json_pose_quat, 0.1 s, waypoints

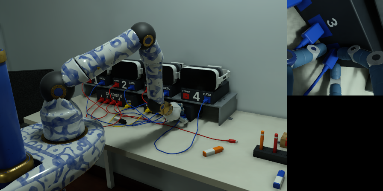R 648 -134 31, 84 0 -54, 27 -87 42, 24, tips 0 -23 146, 10 6 143, -21 13 147. Base. Camera -521 -792 612, 75 57 -33, 58 -81 -6
{"arm": {"position": [0.648, -0.134, 0.031], "rotation": [0.126, 0.848, 0.227, 0.463], "gripper": 0.024, "thumb": [0.000, -0.023, 0.146], "index": [0.010, 0.006, 0.143], "middle": [-0.021, 0.013, 0.147]}, "base": [0.000, 0.000, 0.000]}

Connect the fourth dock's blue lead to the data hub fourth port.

{"arm": {"position": [0.650, -0.134, 0.032], "rotation": [0.122, 0.846, 0.231, 0.464], "gripper": 0.033, "thumb": [0.000, -0.024, 0.147], "index": [0.024, 0.014, 0.148], "middle": [-0.021, 0.011, 0.147]}, "base": [0.000, -0.001, 0.000]}
